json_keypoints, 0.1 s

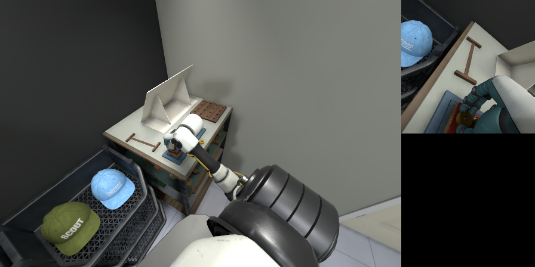R 440 -279 68, 0 0 -100, 98 22 0, 17, tips 15 31 124, 24 62 125, 7 63 125, -10 40 62, -21 40 56. Base. Head -46 45. Camera 62 -72 603, 48 -50 -72, -72 -70 1
{"arm": {"points": [439.2, -278.8, 187.5, 421.6, -282.7, 67.5, 457.4, -274.7, 67.6], "thumb": [14.7, 30.6, 123.9], "index": [23.7, 61.9, 124.9], "middle": [6.5, 62.6, 125.1], "ring": [-9.8, 40.3, 62.1], "little": [-20.6, 39.5, 56.4]}, "base": [0.0, 0.0, 0.000], "head": [-0.800, 0.779]}

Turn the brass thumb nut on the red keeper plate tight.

{"arm": {"points": [439.0, -277.8, 188.3, 429.0, -276.5, 68.2, 450.3, -280.6, 68.4], "thumb": [17.7, 51.6, 116.9], "index": [22.1, 51.2, 122.0], "middle": [5.5, 50.6, 120.1], "ring": [-9.8, 40.3, 59.1], "little": [-20.7, 39.5, 54.9]}, "base": [0.0, -0.1, 0.000]}
